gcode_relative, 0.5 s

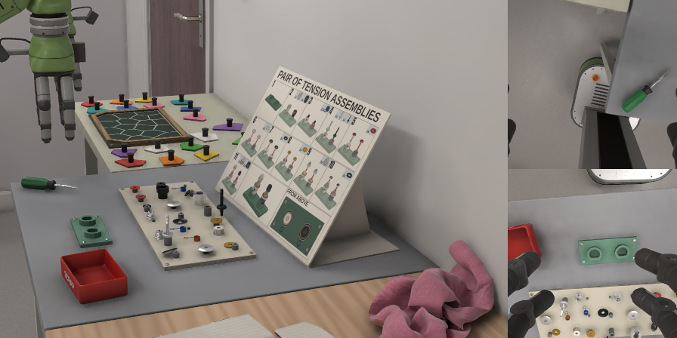R 336 -196 211, 0 0 -100, 0 100 0, 74, tips 18 -48 147, 18 42 147, -18 42 147, -18 -42 147. L 369 198 201, 0 0 -100, 20 -98 0, 126, tips 18 74 147, 18 -74 147, -18 -74 147, -18 74 147. Base. Camera 261 -1535 587, 28 90 -32, 96 -29 2

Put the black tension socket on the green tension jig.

T1 G91 G1 X65.5 Y24.2 Z-16.6 A0.2 B-2.1 C1.1 S46.7
T1 M100 (thumb) 0.0 14.5 -15.3
T1 M100 (index) 0.0 -16.8 -16.7
T1 M100 (middle) 0.0 -16.8 -16.7
T1 M100 (ring) 0.0 16.8 -16.7
T2 G91 G1 X-0.4 Y0.0 Z0.1
